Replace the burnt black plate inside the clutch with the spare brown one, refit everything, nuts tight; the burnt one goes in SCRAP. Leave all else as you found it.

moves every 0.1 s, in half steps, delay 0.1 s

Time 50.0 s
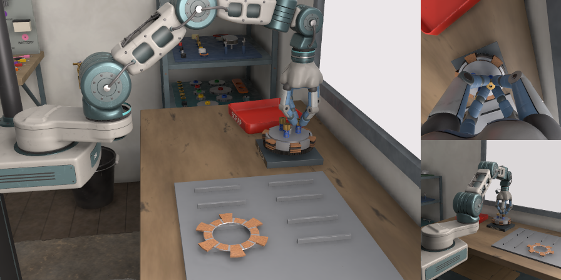C524 R558619549500600500559500419013t500484657i516500656m500516657r484500657e490541528

R500498498500382500500
R500498500500380500500
R500498500500380500500
R500498500500380500500
R500498500500380500500
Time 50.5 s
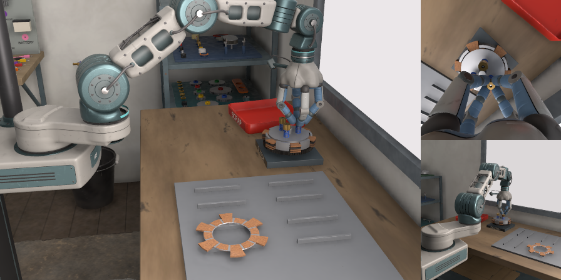C524 R558619549500600500599500516013t500484657i516500656m500516657r484500657e490543526

R500498500500382500500e502512491
R502498500500382500500
R502498500500380500500
R500498500500380498500
R500498500500380498500
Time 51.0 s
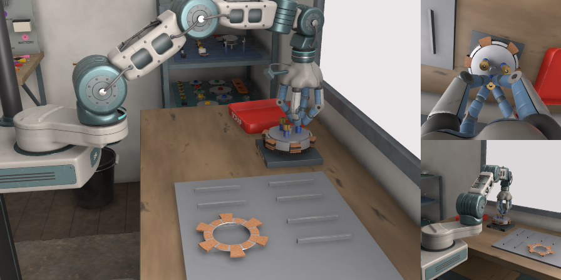C524 R558619549500600500531500595013t500484657i516500656m500516657r484500657e490546524

R500498500500380500500
R500498500498380500500
R500498500500380500500e501512496
R500498500500382500500
R500498500500382498500
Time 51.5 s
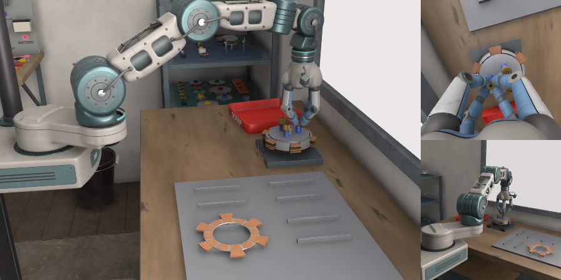C524 R558619548500600500429500570013t500484657i516500656m500516657r484500657e490548524

R500498500500388498500
R500498500500428500500
hold
R500498500500496500500t500510495i487500493m500484491r515500492
Rt500508496i490499495m500487493r512499494
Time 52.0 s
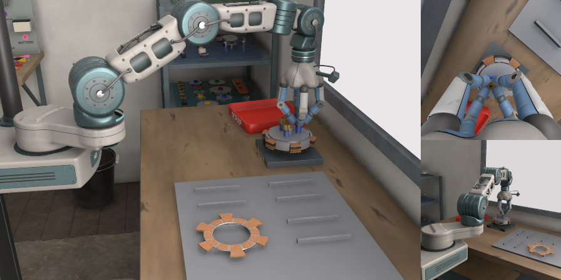C524 R558619548500600500400500502013t500484657i516500656m500516657r484500657e490549523

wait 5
R500496500
hold
hold
R500496500500504500500t500504498i494500497m500493497r506500497
R500496500500514500500t500499500i499500500m500499500r500500499
R500496500500554500500t500498500i502500500m500502500r498500500e500504498
R500494500500596500500t500496500i504500500m500504500r496500500
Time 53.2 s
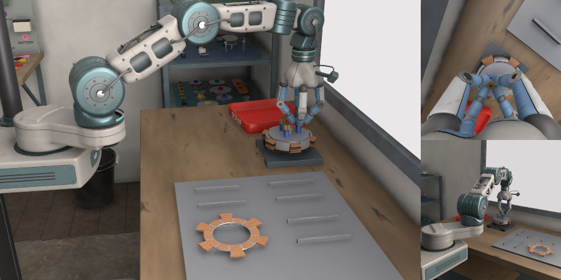C524 R558618548500600500401500512016t500483658i517500657m500518658r482500657e490549523

R500494500500618500500t500495500i506500500m500505499r495500500
R500496500500622500500m500505499
R500498500500620500500i502500500m500503499
R498500498500620500500i501500500m500501500
R498500500500622500500e498496502
